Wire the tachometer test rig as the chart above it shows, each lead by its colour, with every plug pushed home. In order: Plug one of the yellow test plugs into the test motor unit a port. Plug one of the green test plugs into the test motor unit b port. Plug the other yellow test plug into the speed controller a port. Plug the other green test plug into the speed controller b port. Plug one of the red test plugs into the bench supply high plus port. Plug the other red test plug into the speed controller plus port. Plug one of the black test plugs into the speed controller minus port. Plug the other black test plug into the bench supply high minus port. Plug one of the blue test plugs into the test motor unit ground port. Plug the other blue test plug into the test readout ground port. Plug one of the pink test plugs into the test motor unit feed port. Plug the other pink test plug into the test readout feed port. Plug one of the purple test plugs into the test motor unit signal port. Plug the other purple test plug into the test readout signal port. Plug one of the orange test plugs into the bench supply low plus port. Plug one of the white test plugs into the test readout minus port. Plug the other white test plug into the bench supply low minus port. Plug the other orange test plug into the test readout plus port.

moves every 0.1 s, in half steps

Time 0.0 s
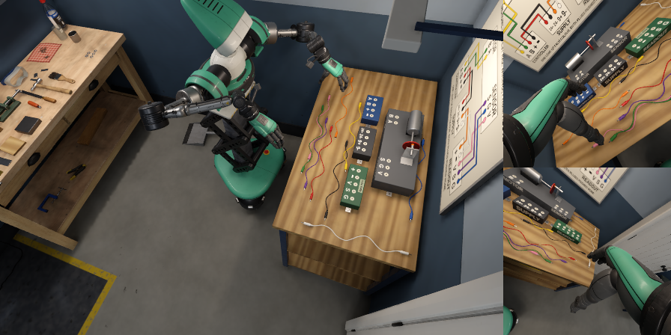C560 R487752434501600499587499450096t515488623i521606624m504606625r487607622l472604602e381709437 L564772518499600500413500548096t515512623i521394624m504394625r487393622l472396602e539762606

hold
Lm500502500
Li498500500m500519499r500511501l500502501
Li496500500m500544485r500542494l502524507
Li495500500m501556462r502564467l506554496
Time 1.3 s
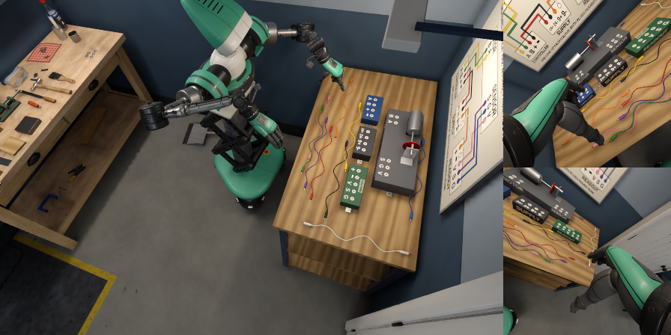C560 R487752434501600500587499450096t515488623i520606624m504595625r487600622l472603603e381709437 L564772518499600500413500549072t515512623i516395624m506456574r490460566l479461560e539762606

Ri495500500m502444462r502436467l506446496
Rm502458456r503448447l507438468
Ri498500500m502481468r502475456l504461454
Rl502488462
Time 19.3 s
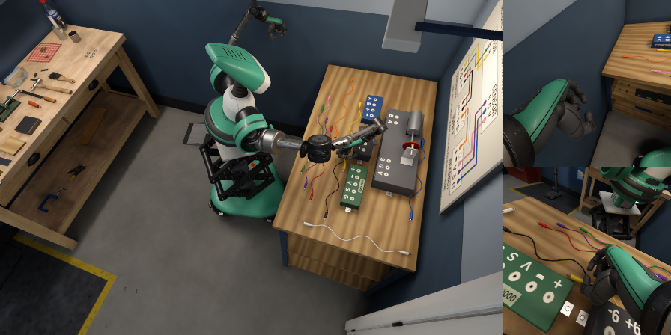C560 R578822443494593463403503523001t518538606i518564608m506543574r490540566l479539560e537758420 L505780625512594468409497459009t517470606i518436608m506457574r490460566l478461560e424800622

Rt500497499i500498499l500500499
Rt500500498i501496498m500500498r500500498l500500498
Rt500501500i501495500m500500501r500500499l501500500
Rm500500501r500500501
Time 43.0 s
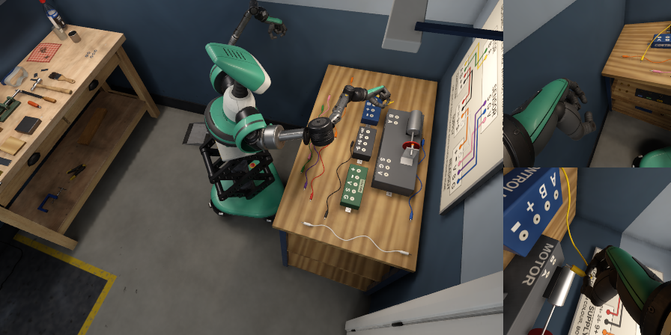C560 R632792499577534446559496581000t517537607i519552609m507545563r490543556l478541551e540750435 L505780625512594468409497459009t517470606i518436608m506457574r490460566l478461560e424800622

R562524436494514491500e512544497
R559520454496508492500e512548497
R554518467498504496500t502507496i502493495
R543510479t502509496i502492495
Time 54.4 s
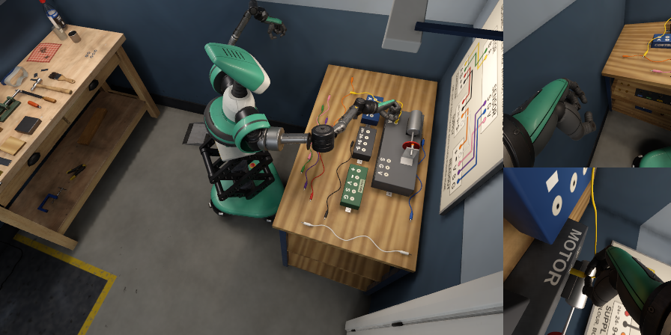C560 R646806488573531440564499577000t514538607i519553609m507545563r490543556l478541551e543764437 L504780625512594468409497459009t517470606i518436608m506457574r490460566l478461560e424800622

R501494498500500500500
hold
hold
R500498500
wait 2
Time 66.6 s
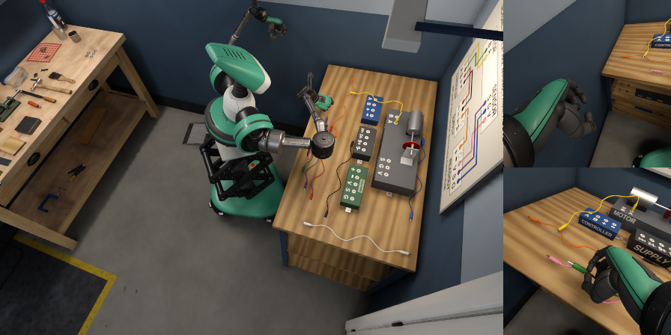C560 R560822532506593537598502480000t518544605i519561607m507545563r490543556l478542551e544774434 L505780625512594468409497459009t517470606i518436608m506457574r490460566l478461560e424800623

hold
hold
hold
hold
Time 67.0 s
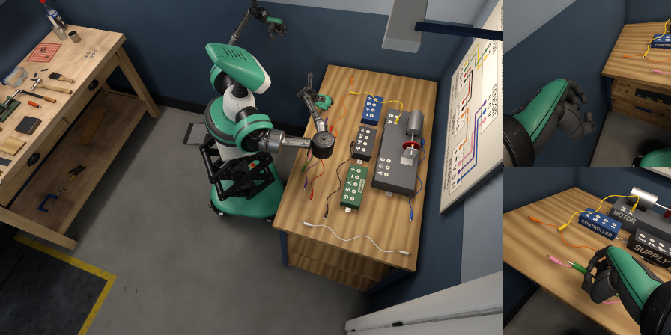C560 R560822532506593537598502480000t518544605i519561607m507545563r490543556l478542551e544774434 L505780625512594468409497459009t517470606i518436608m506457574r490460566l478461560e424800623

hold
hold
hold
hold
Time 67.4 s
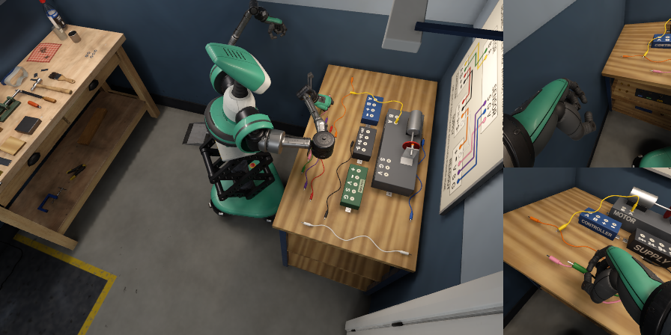C560 R560822532506593537598502480000t518544605i519561607m507545563r490543556l478542551e544774434 L505780625512594468409497459009t517470606i518436608m506457574r490460566l478461560e424800623

hold
hold
hold
hold
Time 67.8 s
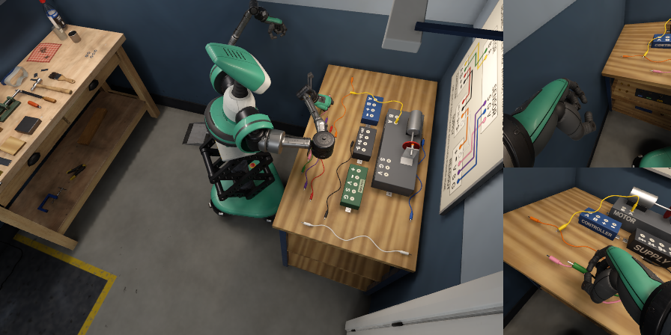C560 R560822532506593537598502480000t518544605i519561607m507545563r490543556l478542551e544774434 L505780625512594468409497459009t517470606i518436608m506457574r490460566l478461560e424800623

hold
hold
hold
hold
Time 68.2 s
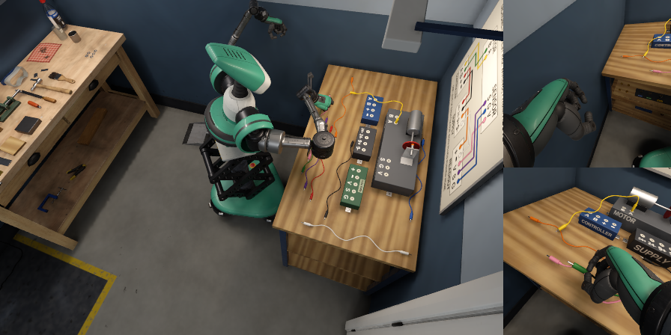C560 R560822532506593537598502480000t518544605i519561607m507545563r490543556l478542551e544774434 L505780625512594468409497459009t517470606i518436608m506457574r490460566l478461560e424800623

hold
hold
hold
hold
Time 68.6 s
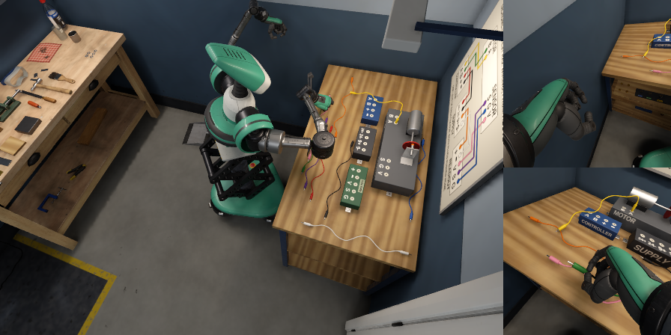C560 R560822532506593537598502480000t518544605i519561607m507545563r490543556l478542551e544774434 L505780625512594468409497459009t517470606i518436608m506457574r490460566l478461560e424800623

hold
hold
hold
hold
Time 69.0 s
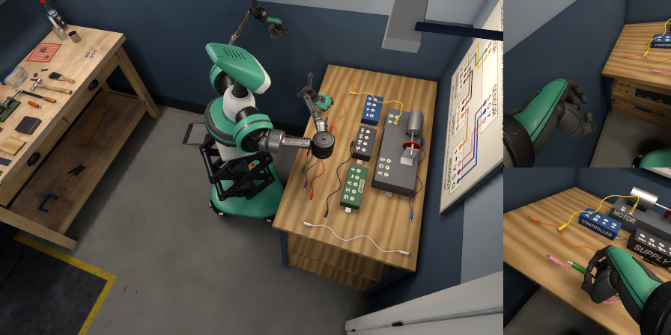C560 R560822532506593537598502480000t518544605i519561607m507545563r490543556l478542551e544774434 L505780625512594468409497459009t517470606i518436608m506457574r490460566l478461560e424800623

hold
hold
R511496495493496502500
R524490490485490504500t501508495i501492496
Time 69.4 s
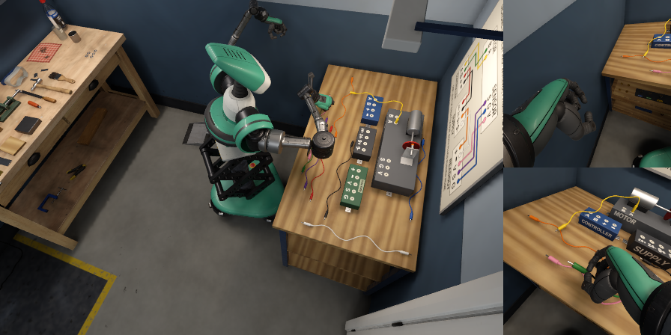C560 R562822531504594534598502482000t518544605i519561607m507545563r490543556l478542551e544774434 L505780625512594468409497459009t517470606i518436608m506457574r490460566l478461560e424800623

R538484485478484503500t501509495i501491496
R546484481472480504500
R550482479469478502500t502509495
R551480481467478501500
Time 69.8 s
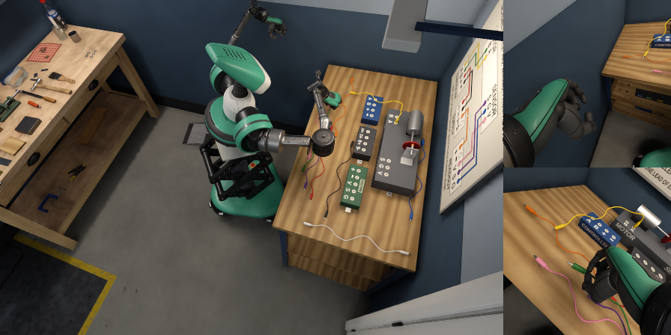C560 R571818527499599514600502495000t517545605i518561607m507545563r490543556l478542551e543770435 L505780625512594468409497459009t517470606i518436608m506457574r490460566l478461560e424800623

R551480481468478499500
R551480481468480499500e501474518
R551482481467480498500e500472520
R551480481466478495500
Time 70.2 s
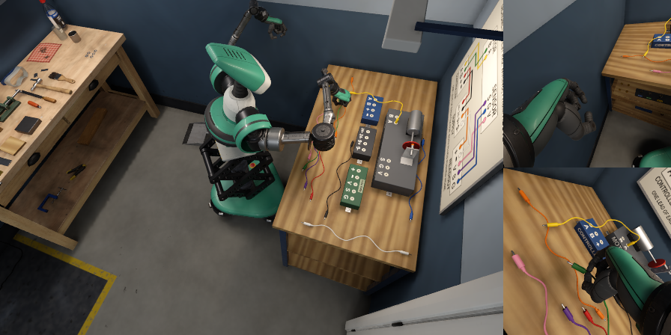C560 R582815522499599489600502510000t518545605i518561607m507545563r490543556l478542551e544765438 L505780625512594468409497459009t517470606i518436608m506457574r490460566l478461560e424800623

R553480479468478494500
R551482478468478494500
R551482481469478492500
R551482481470478490500
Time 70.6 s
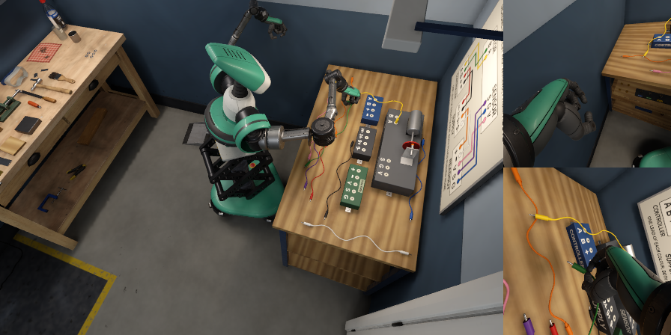C560 R592811517506595469597501523000t518545606i518561607m507545563r490543556l478542551e544761443 L505780625512594468409497459009t517470606i518436608m506457574r490460566l478461560e424800622

R550484479468478489500
R550482479468478489500
R553482479469480488500
R553482479471480486500e497484510
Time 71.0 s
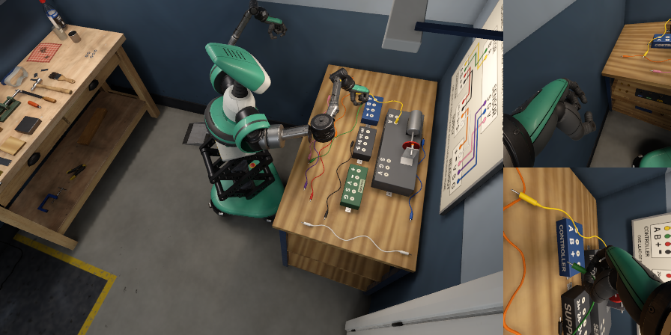C560 R605806511521583448592501539000t518545606i518561607m507545563r490543556l478542551e544759446 L505780625512594468409497459009t517470606i518436608m506457574r490460566l478461560e424800622

R550482479472478484500
R550480479472478484500
R551482478473478483500
R553482479471478482500
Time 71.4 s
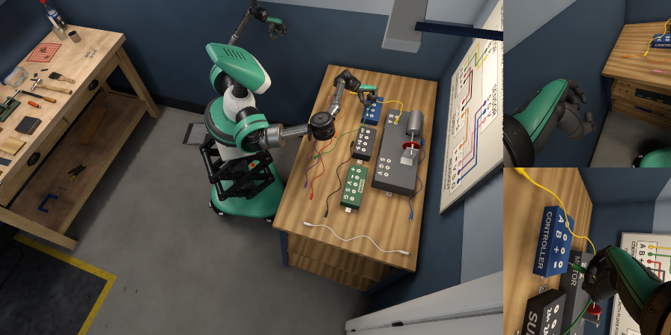C560 R617802507538568437585501553000t518545606i518561607m507545563r490543556l478542551e543757447 L505780625512594468409497459009t517470606i518436608m506457574r490460566l478461560e424800623

R553482479473480480500
R550484479475480480500
R551484478475478480500
R551482478475478480500e496494485
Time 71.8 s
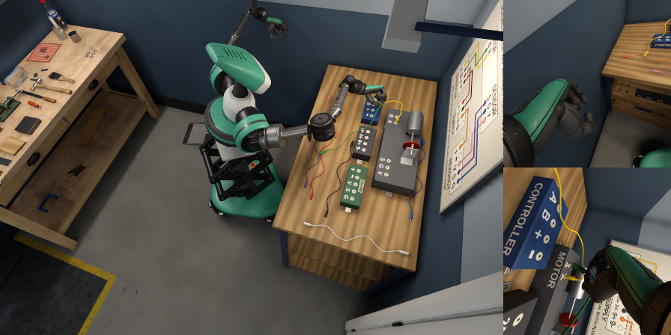C560 R628797502557548433576501565000t518545606i518561607m507545563r490543556l478542551e543757445 L505780625512594468409497459009t517470606i518436608m506457574r490460566l478461560e424800623

R551482478477478478500e497492488
R551482478478480476500
R551488478481482479500
R552496476486486482500
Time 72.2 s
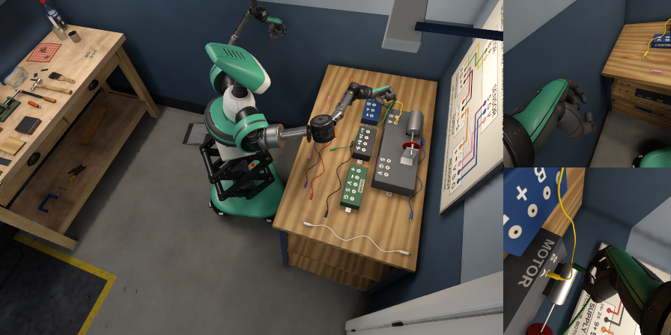C560 R638794498570530435568501574000t518545606i518561607m507545563r490543556l478542551e543757443 L505780625512594468409497459009t517470606i518436608m506457574r490460566l478461560e424800622

R554504477493492490500
R551510481496496495500
R541512485
R531508488
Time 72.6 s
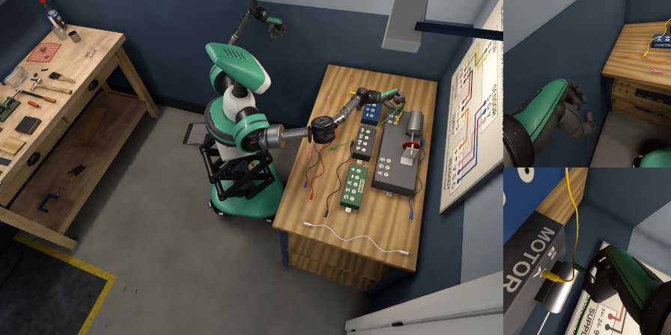C560 R650795494574523437565501576000t518545606i518561607m507545563r490543556l478542551e544760445 L505780625512594468409497459009t517470606i518436608m506457574r490460566l478461560e424800622

R518504493
hold
hold
hold
hold
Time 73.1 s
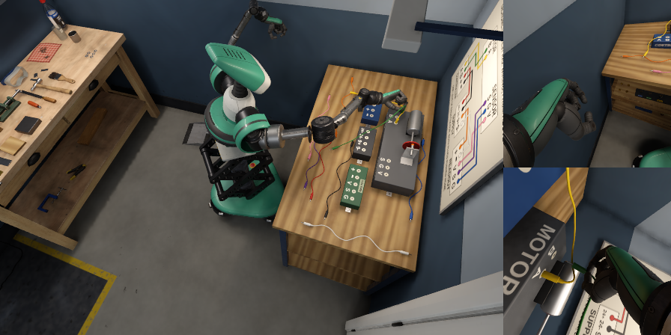C560 R651795493574523437565500576000t518545606i518561607m507545563r490543556l478542551e544761445 L505780625512594468409497459009t517470606i518436608m506457574r490460566l478461560e424800622

hold
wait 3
R500490500503500502500
R500482500504500505500
R500476500505500506500
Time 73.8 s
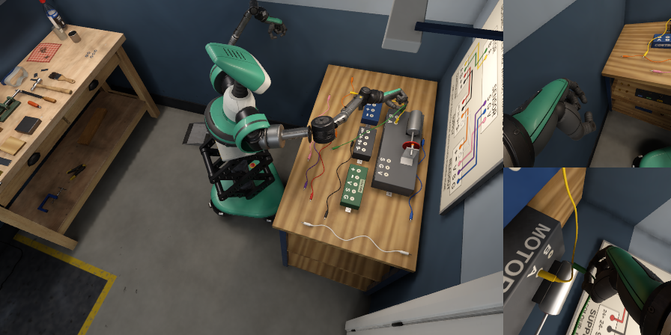C560 R651794494574526437565500576000t518545606i518561607m507545563r490543556l478542551e544761445 L505780625512594468409497459009t517470606i518436608m506457574r490460566l478461560e424800622

R500478500
R500486500503500502500
hold
hold
hold
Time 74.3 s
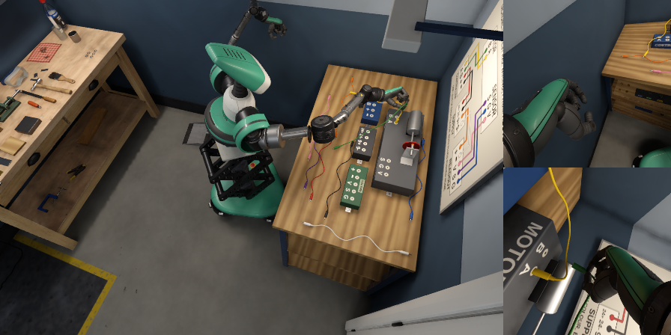C560 R651791494573529438565500576000t518545606i518561607m507545563r490543556l478542551e544759445 L505780625512594468409497459009t517470606i518436608m506457574r490460566l478461560e424800622

hold
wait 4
R498504499
R498512499500500503500e499496502
R498520496
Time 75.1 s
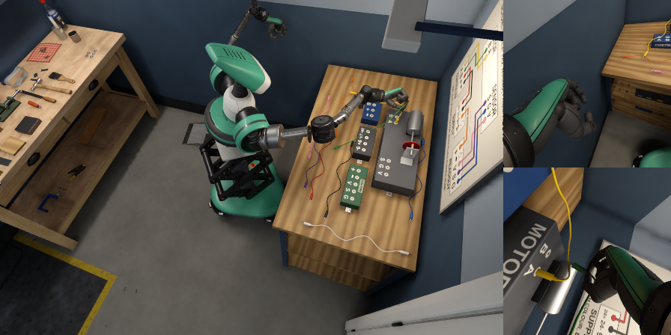C560 R651793493573530438565501576000t518545606i518561607m507545563r490543556l478542551e544759445 L505780625512594468409497459009t517470606i518436608m506457574r490460566l478461560e424800623

R498524496500500503500
R498526496502500504500
R497526498502500504500
R498522496502500504500
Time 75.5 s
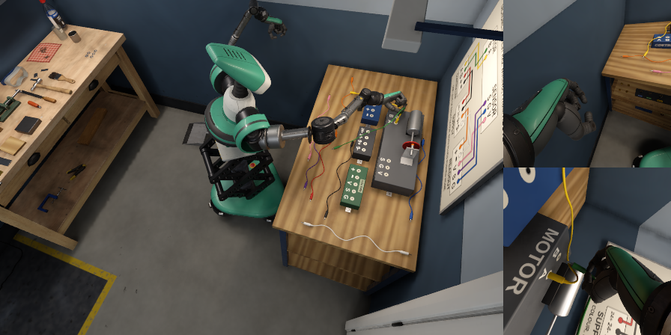C560 R651799493572532438565501576000t518545606i518561607m507545563r490543556l478542551e544761444 L505780625512594468409497459009t517470606i518436608m506457574r490460566l478461560e424800623

R500518497
hold
hold
hold
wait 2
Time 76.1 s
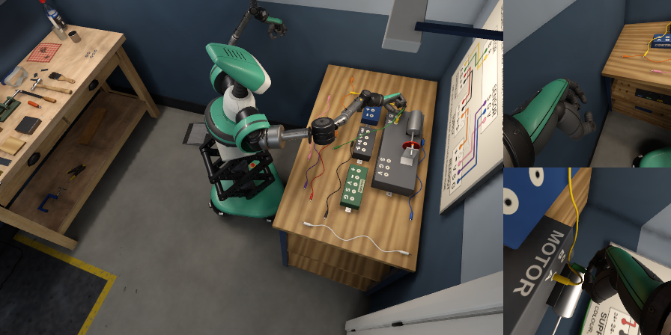C560 R651800492572533438565502576000t518545606i518561607m507545563r490543556l478542551e544762444 L505780625512594468409497459009t517470606i518436608m506457574r490460566l478461560e424800623

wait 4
R500504500
R500506500498500499500
R499508502
R500506500
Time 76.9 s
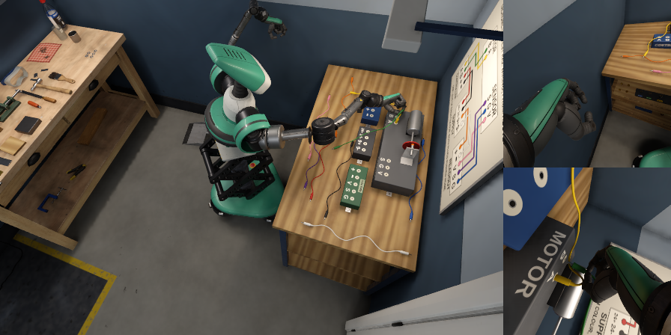C560 R651801493572532438565502576000t518545606i518561607m507545563r490543556l478542551e544763444 L505780625512594468409497459009t517470606i518436608m506457574r490460566l478461560e424800623

R500506500
R499506502
R499510502
R497510500
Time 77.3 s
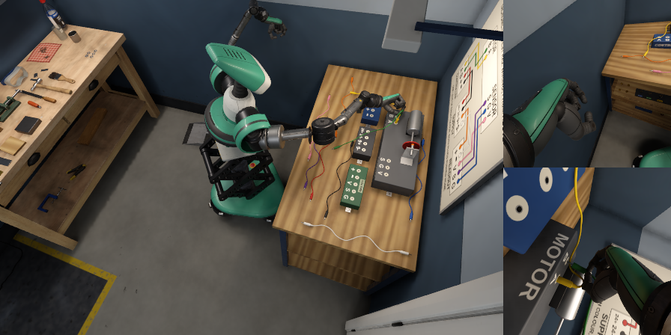C560 R651803493572532438565502576000t518545606i518561607m507545563r490543556l478542551e544763445 L505780625512594468409497459009t517470606i518436608m506457574r490460566l478461560e424800623

R498508499
hold
hold
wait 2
R501496498
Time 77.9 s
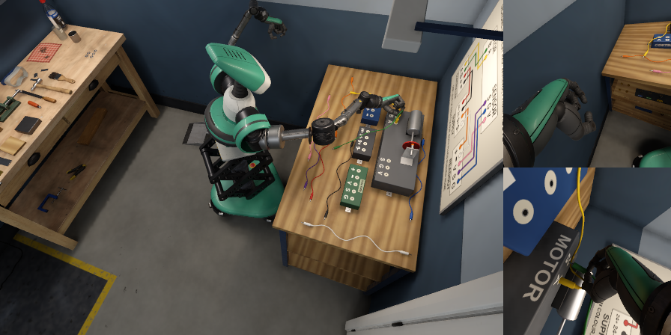C560 R650804493572532438565502576000t518545606i518561607m507545563r490543556l478542551e544764445 L505780625512594468409497459009t517470606i518436608m506457574r490460566l478461560e424800623

R504490498
R504482498
R500480500
R490484503
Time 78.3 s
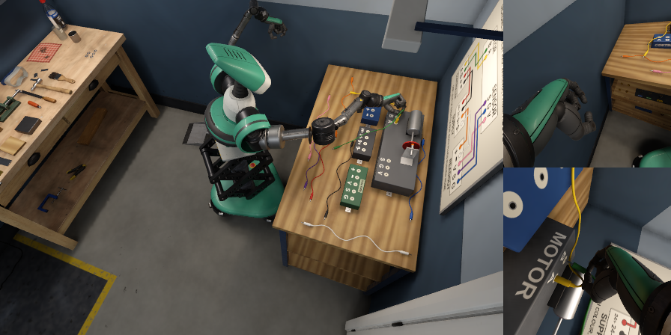C560 R651801493572532438565502576000t518545606i518561607m507545563r490543556l478542551e544763445 L505780625512594468409497459009t517470606i518436608m506457574r490460566l478461560e424800623

R481492506
R477500508
R481506506e498494496
R493508502e499496502
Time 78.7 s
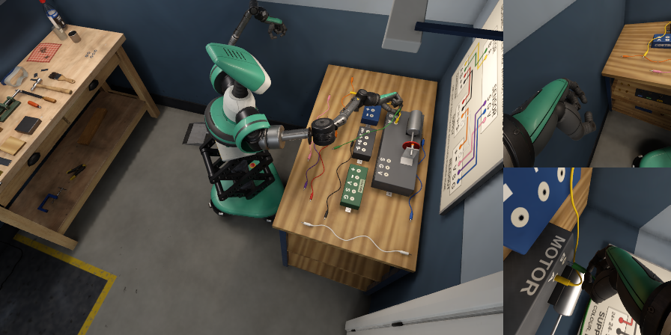C560 R647801494572532438565502576000t518545606i518561607m507545563r490543556l478542551e544762443 L505780625512594468409497459009t517470606i518436608m506457574r490460566l478461560e424800623

R504508498
R515510493
R523502492
R524500490
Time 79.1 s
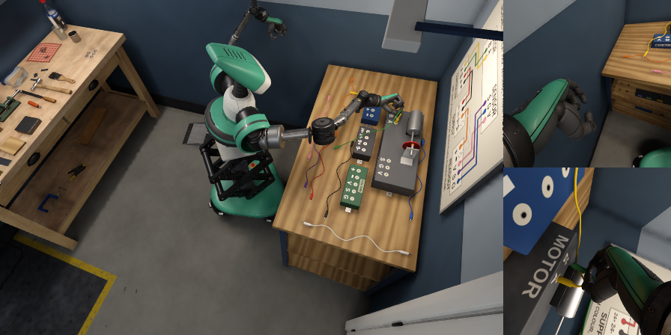C560 R650802493572532438565502576000t518545606i518561607m507545563r490543556l478542551e544762444 L505780625512594468409497459009t517470606i518436608m506457574r490460566l478461560e424800623

R524500490
R524500490
R521498491
R508496496
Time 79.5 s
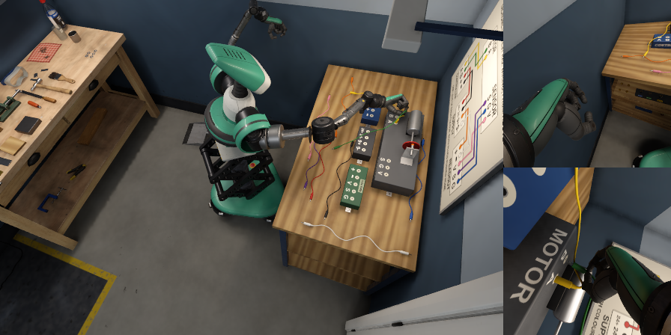C560 R654802492572532438565502576000t518544606i518561607m507545563r490543556l478542551e545764447 L504780625512594468409497459009t517470606i518436608m506457574r490460566l478461560e424800623

R494496501
R485492504
R481492506
hold
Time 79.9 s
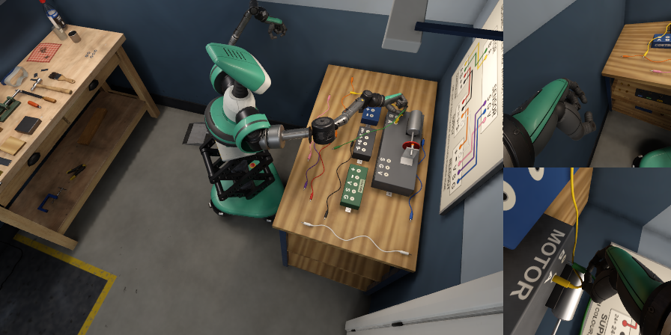C560 R652801493572532438565502576000t518545606i518561607m507545563r490543556l478542551e544763445 L505780625512594468409497459009t517470606i518436608m506457574r490460566l478461560e424800623

R494498501
hold
hold
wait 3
R500500500498500499500
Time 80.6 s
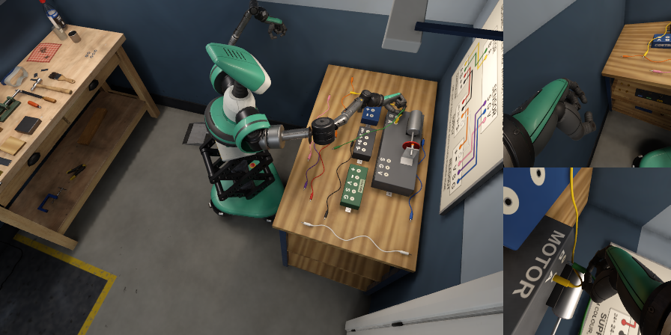C560 R651801493572532438565502576000t518545606i518561607m507545563r490543556l478542551e544763445 L505780625512594468409497459009t517470606i518436608m506457574r490460566l478461560e424800623

R500502500498500496500
R498504499498500496500
R497506500
R498506499
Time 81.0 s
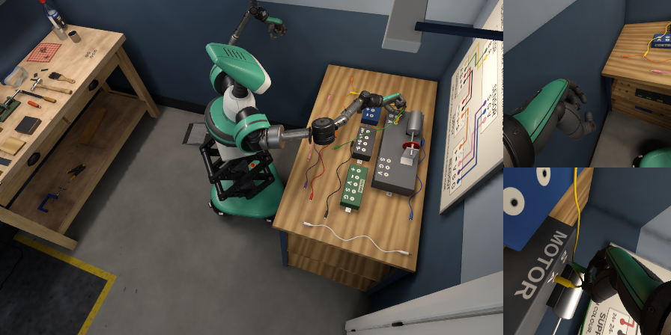C560 R651801493573530438565501576000t518545606i518561607m507545563r490543556l478542551e544763445 L505780625512594468409497459009t517470606i518436608m506457574r490460566l478461560e424800623

R499506502
R499508502
R499510502
hold
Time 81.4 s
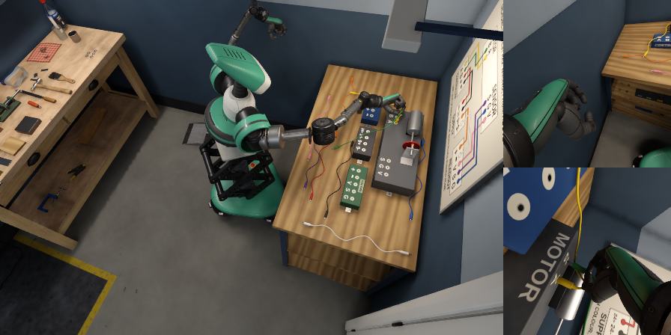C560 R651803493573529438565501576000t518544606i518561607m507545563r490543556l478542551e544764445 L504780625512594468409497459009t517470606i518436608m506457574r490460566l478461560e424800623

hold
hold
hold
hold
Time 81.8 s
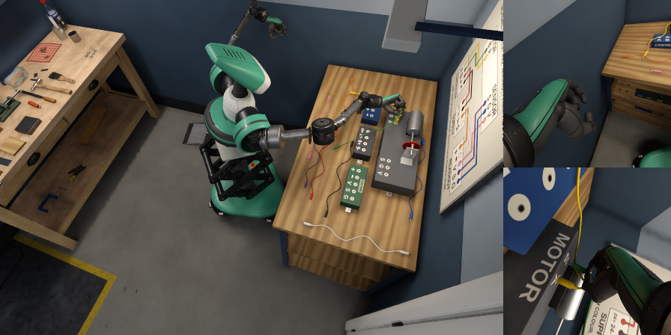C560 R651803493573529438565501576000t517545606i518561607m507545563r490543556l478542551e544764445 L504780625512594468409497459009t517470606i518436608m506457574r490460566l478461560e424800623

R498502499
R498496499
R500490500e499488504
R500484500498500499500
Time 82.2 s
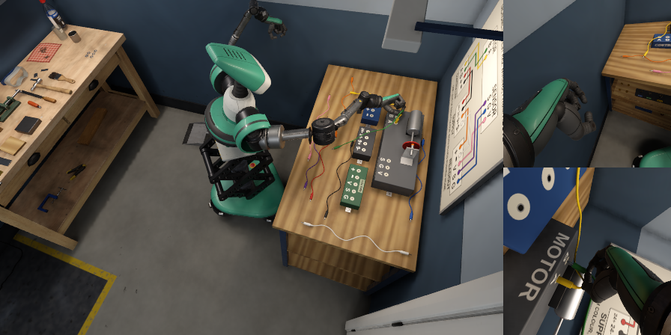C560 R651802493572530438565502576000t518544606i518561607m507545563r490543556l478542551e544763445 L505780625512594468409497459009t517470606i518436608m506457574r490460566l478461560e424800623

hold
R498496499
hold
hold
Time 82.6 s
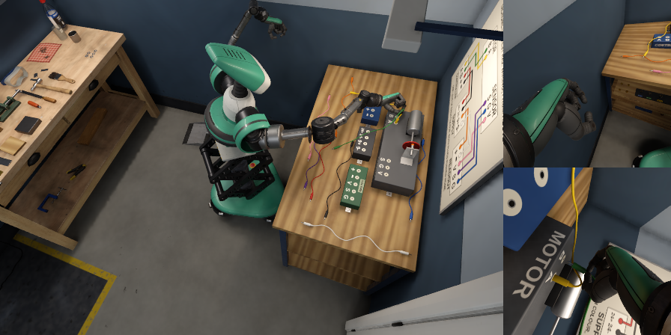C560 R651801493573529438565501576000t518544606i518561607m507545563r490543556l478542551e544762445 L505780625512594468409497459009t517470606i518436608m506457574r490460566l478461560e424800623

hold
hold
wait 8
R496502502496500495500
R493504502491500491500
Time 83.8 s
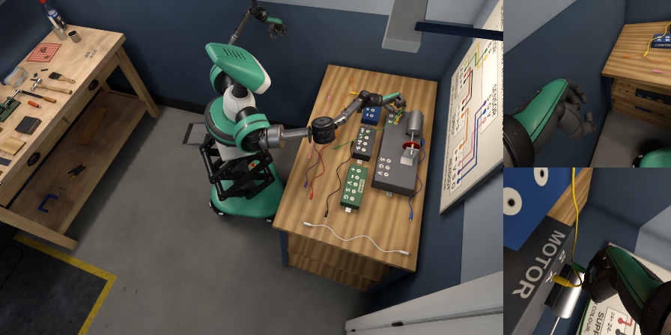C560 R651800493573527437565501576000t518544606i518561607m507545563r490543556l478542551e544762445 L505780625512594468409497459009t517470606i518436608m506457574r490460566l478461560e424800622

R492506504491500491500
R493504502495500494500t501510493i502491495
R497504500
R498506499
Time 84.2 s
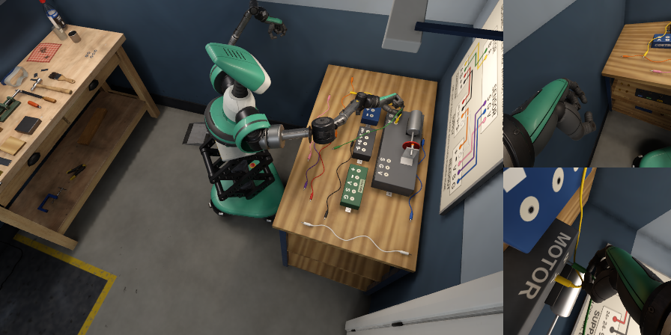C560 R650802494574521436565502576000t518545606i518561607m507545563r490543556l478542551e544763446 L505780625512594468409497459009t517470606i518436608m506457574r490460566l478461560e424800622

R499508502
R499510502
hold
R498504499
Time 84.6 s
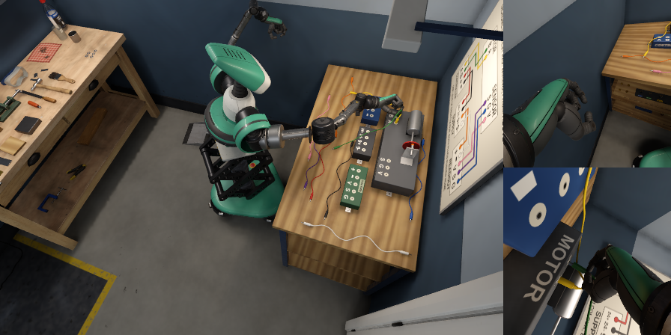C560 R649803494574521436565501576000t518545606i518561607m507545563r490543556l478542551e544764446 L505780625512594468409497459009t517470606i518436608m506457574r490460566l478461560e424800622

hold
hold
hold
R498504503
